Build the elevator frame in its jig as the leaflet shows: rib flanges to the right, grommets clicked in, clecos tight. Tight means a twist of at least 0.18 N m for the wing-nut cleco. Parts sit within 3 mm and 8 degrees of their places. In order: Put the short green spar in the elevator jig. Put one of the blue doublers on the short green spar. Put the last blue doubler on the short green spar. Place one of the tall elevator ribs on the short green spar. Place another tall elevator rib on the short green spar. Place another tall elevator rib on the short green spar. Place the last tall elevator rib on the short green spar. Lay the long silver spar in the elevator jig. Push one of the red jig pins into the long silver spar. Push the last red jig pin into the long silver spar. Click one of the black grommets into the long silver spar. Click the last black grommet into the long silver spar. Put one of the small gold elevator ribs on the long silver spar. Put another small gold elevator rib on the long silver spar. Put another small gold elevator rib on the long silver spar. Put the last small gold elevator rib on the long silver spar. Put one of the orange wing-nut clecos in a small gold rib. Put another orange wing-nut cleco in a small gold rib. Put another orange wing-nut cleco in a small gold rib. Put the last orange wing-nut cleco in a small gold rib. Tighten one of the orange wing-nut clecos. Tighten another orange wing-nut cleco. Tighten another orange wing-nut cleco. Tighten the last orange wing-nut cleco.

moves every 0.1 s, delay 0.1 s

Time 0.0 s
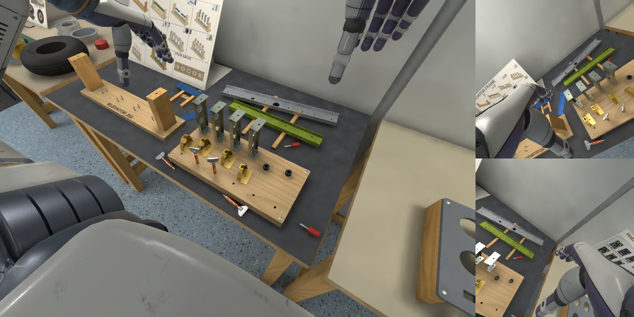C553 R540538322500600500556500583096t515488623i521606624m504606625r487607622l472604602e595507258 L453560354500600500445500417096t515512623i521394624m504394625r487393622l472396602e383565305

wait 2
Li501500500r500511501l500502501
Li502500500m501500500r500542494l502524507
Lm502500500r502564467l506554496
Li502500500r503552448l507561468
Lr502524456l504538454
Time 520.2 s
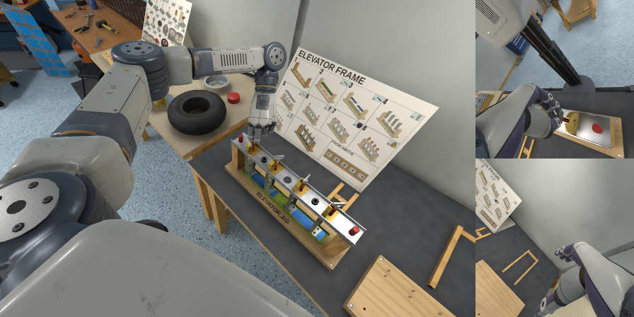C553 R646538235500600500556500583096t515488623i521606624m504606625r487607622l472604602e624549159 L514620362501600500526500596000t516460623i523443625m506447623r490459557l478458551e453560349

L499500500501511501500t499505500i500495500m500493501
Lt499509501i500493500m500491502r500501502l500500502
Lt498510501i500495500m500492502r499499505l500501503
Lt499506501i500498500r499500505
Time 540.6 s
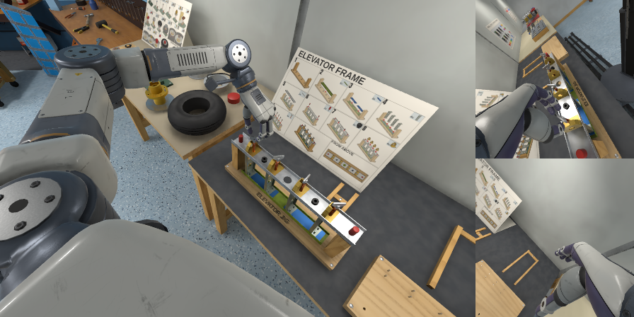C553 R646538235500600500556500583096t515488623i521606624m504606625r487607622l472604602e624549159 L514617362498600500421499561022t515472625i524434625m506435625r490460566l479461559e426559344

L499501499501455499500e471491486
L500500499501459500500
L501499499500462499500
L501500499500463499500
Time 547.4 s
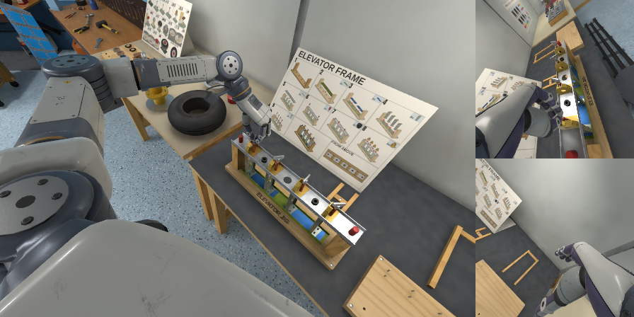C553 R646538235500600500556500583096t515488623i521606624m504606625r487607622l472604602e624549159 L514621362500600500418500557000t515459623i523442625m506446623r490459558l479461553e424563343

L500501500500554500500e549501513
L500501499500554501500t501490496i499509497r499499499l500499499
L500501500501553501500t501491497i499507498m500503498l500499500
L500501500501554501500t500496499i500503499m500501499r500499500e541495504
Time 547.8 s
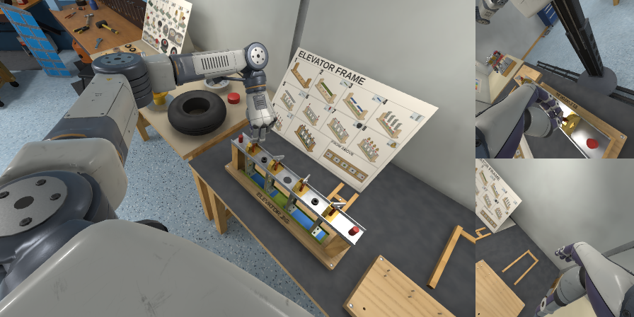C553 R646538235500600500556500583096t515488623i521606624m504606625r487607622l472604602e624549159 L514621362501600500482500598000t515460623i523443625m506447624r490458557l479460551e444564348

L499501500501553501500t500501500i500499500m500499500r501501500l500501501e538483504
L499500500501536502500t500502500i500497500m500497500e524481502
Lt500504500i500495500m500495501
L499501501500503501500t499509500i500492500m500491501r500500503l501501502
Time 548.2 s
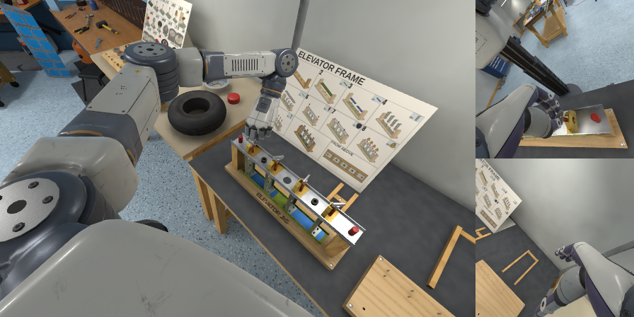C553 R646539235500600500556500583096t515488623i521606624m504606625r487607622l472604602e623549159 L514621362501600500549500587004t516462624i523440625m506446623r491459557l478460552e457559350

Lt500511500m500492501r500501504l501501504
Lt500508500i500498500m500494501r499501507l501500503
L500500500500498500500t500503501l500500505
L501494499501481500500r500500504
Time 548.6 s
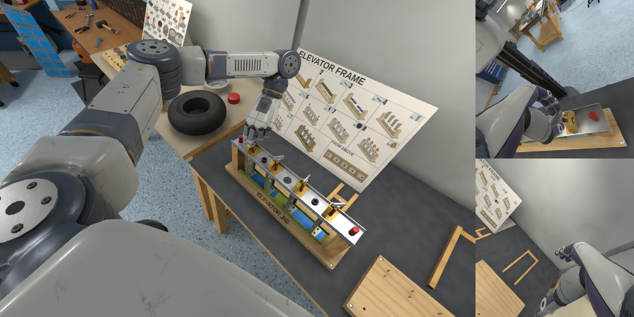C553 R646538235500600500556500583096t515488623i521606624m504606625r487607622l472604602e624549159 L514621362500600500551500586022t515472624i523433625m507436625r491460561l479461555e459559350

L502487499501459500500m500499500r500500502l500500503e473497499
L500489500500447499500t500499500r500500502e464497499
L499495501500444499500e456498496
L499499500500443500500l500500501e451502492
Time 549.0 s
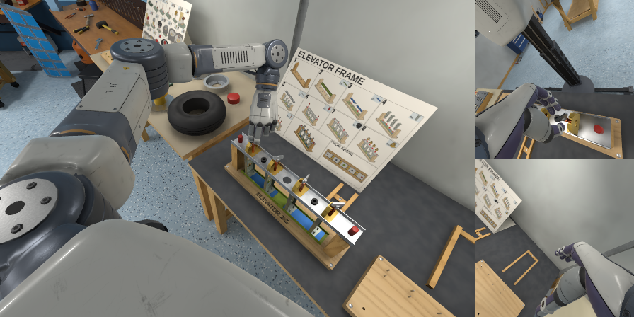C553 R646539235500600500556500583096t515488623i521606624m504606625r487607622l472604602e623549159 L514618362500600501505499600022t515472625i523435625m507435625r490460565l478461559e449558350

L500499500500443500500
L500499500500443499500e448497485
L499500500500443499500
L499499500500448499500
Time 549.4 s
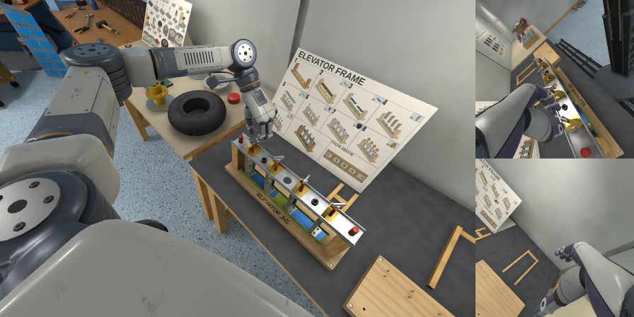C553 R646539235500600500556500583096t515488623i521606624m504606625r487607622l472604602e623549158 L514618362498600500429498571022t515472625i523435625m507435625r490460566l478461560e429559345

L500500499500453499500e468490486
L500500499501457499500
L501500500501460499500
L501500500500463499500
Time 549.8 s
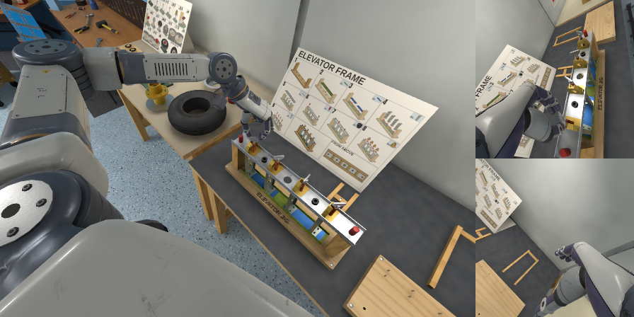C553 R646538235500600500556500583096t515488623i521606624m504606625r487607622l472604602e624549159 L514617362498600500400498508022t515472625i523435625m507435625r490460566l478461560e416554339

L500500499500464499500
Re500499500 L500500499500462500500e497510498
L501500500500461500500e503519501
L501503501501457500500t500494500i500504500m500504500e509527504
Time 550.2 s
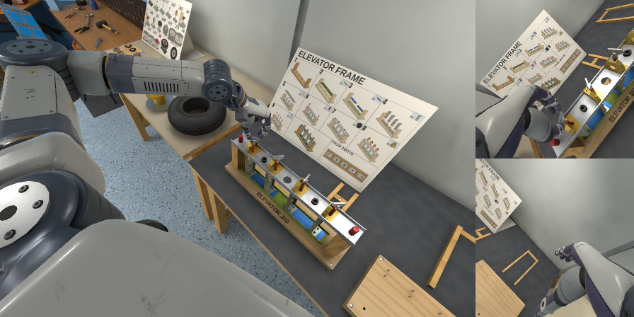C553 R646538235500600500556500583096t515488623i521606624m504606625r487607622l472604602e624549159 L514617362499600499411499455022t515472625i523435625m507435625r490460566l478461560e412555337

L501508501501451500500
L500512501501456500500i500505500m500504500
L501508500501485500500t500495500i500505500m500505500
L500504500500515500500t500496500i500505500
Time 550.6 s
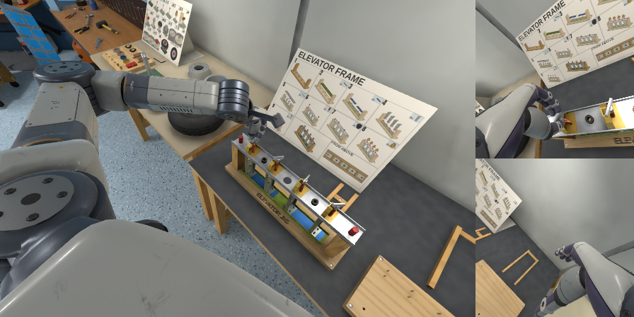C553 R646539235500600500556500583096t515488623i521606624m504606625r487607622l472604602e623549159 L514621362500600500456500410013t515466625i523439625m507438625r490460566l478461560e419565340

L498501500500535501500i500504500m500505500
L498501500500543501500t501492497i499504499m500502499r500500499l501500499
L499501500499543500500t501482492i498509496m499506496r500500497l501500497
L500501501499540500500t501480491i498511495m499506496
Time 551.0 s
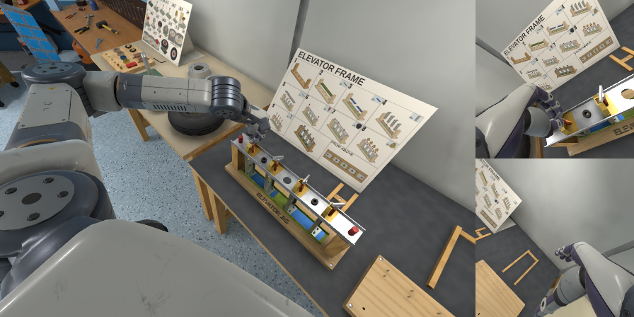C553 R646539235500600500556500583096t515488623i521606624m504606625r487607622l472604602e624549159 L514621362499600500425500434006t516463625i524441626m507444625r490460566l478461560e414563338

L500501502500539500500t501486494r500500497l501500497
L501500501500539499500t502482492i498512495m500508496r500500497l501500498
L500500501499539499500t502479490i498513494m500510495l501500498
L500500501499542500500t502478490r500500497l500500498
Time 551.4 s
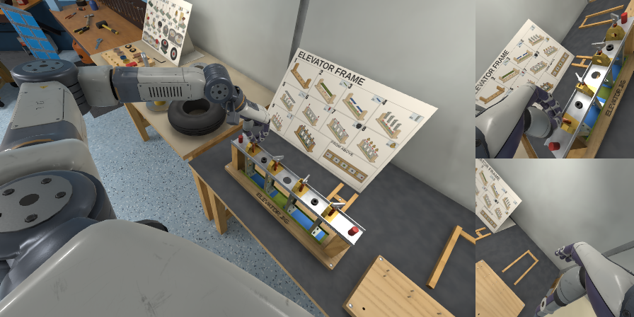C553 R646539235500600500556500583096t515488623i521606624m504606625r487607622l472604602e623549159 L514622362499600500401499486000t516459623i523443625m506444623r490460562l479461556e412562337

L501500501499547500500i498513495m499511495l500500498
L501500500499550500500t501479491r500499497l500500498
L501500500500552500500t501480491i497511496m498510495l500499498
L501500500500553500500t501482492i497510496m499509495r500499498e545504516
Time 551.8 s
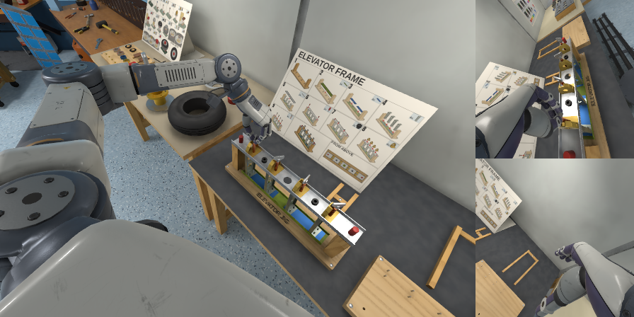C553 R646539235500600500556500583096t515488623i521606624m504606625r487607622l472604602e624549159 L514622362499600500413499550000t516459623i524444624m507445624r490460559l479461553e423566342

L502500500499554500500t501484494i498509497m499507496l500499499
L502500500499553501500t500486495r500499499l500499499e551495513
L502500499500553501500i498509497m500506497
L502500499501554501500t499492497i499506498m500503499e544493506
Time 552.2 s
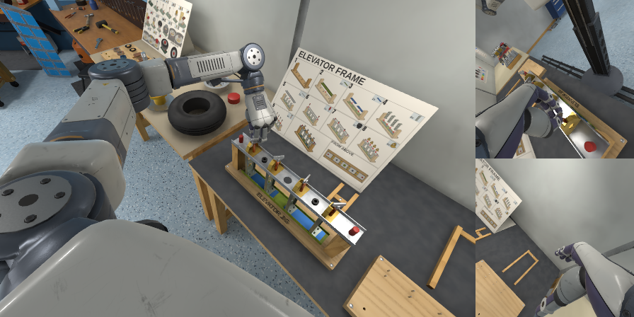C553 R646538235500600500556500583096t515488623i521606624m504606625r487607622l472604602e624549159 L514621362501600500473500596000t516459623i524443625m505446623r490459557l478459552e441566347

L502500499501554501500t500498499i500501499m500499500r500501500e542486505
L501500499500545501500t499502500i500499500m500497501l500501501e534477504
L501501499500526501500t498503500i500497500m500494501
Lt497508500i500495499m500491501r500500502
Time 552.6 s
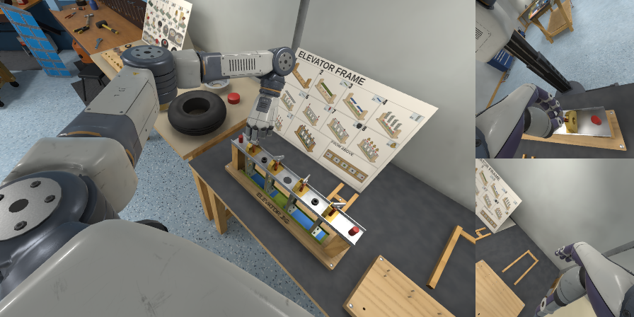C553 R646539235500600500556500583096t515488623i521606624m504606625r487607622l472604602e624549159 L514621362501600500545499589003t519461623i524440626m505446623r491459557l478459552e457560350

Lt496510500i500494499m500492501r500500504l500500503
L499500501500500501500t496510500r500501504l501501503
Lt498505500i500498500m501497501r500500506
Lt500501501i500500501l501502503
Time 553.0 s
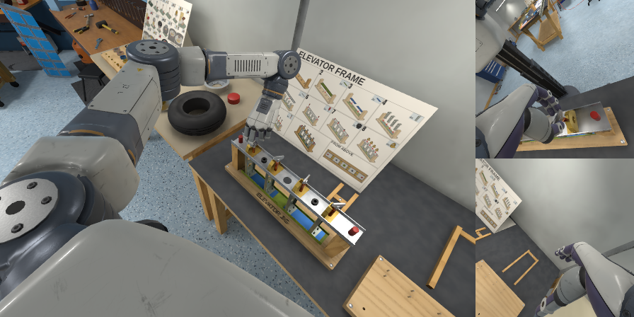C553 R646539235500600500556500583096t515488623i521606624m504606625r487607622l472604602e624549159 L514622362500600500551500586020t515471624i524434625m506437624r491460560l478460554e459559350

L501497500500491500500
L501490500500470500500m500499500r499500502l500500502e483497500
L500487500500452500500i500501500l500500501e470496500
L498492501500445500500l500500501e458499497
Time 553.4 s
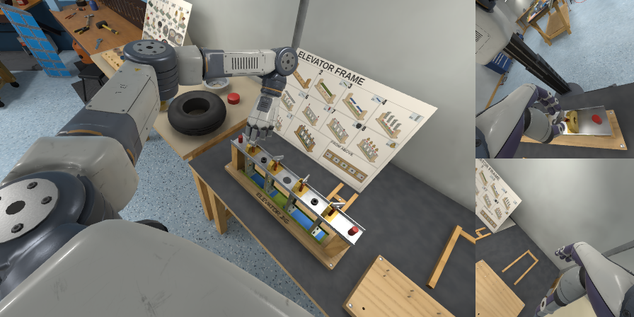C553 R646539235500600500556500583096t515488623i521606624m504606625r487607622l472604602e623549159 L514620362500600500534500594022t515472625i524434626m506435625r490460565l479462557e455559350

L498498501500442500500l500500501e452502494
L499499500500442499500
L500499499500442499500l500499501e447497487
L500500499500443499500
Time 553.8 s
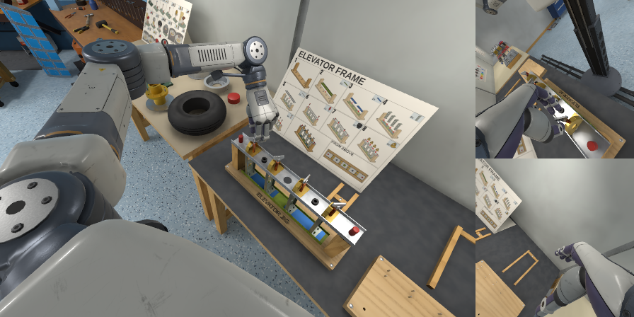C553 R646538235500600500556500583096t515488623i521606624m504606625r487607622l472604602e624549159 L514617362499600501454499589022t515472625i524435626m506435625r490460566l479462558e437558347

L500500500500445499500
L500499500500450499500e465489485
L500500499500455499500
L500500499501459499500
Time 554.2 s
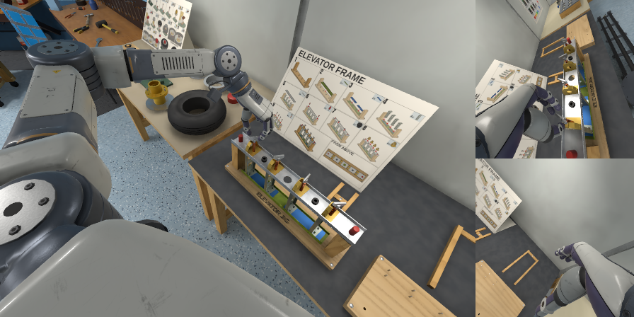C553 R646538235500600500556500583096t515488623i521606624m504606625r487607622l472604602e624549159 L514617362498600500404498529022t515472625i524435626m506435625r490460566l478461559e419555341

L500501499501462499500
L501499499500464499500
L500500499500464499500
Re501500500 L500500500500462500500e500511500
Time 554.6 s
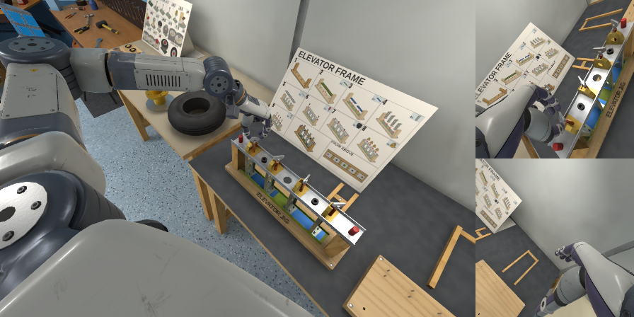C553 R646538235500600500556500583096t515488623i521606624m504606625r487607622l472604602e624549159 L514617362499600500404499473022t515472625i524435626m506435625r490460566l478461559e413553338

L501500500500461500500e506518503
L501500501500458500500
L501500501500453500500
L501503501500448501500
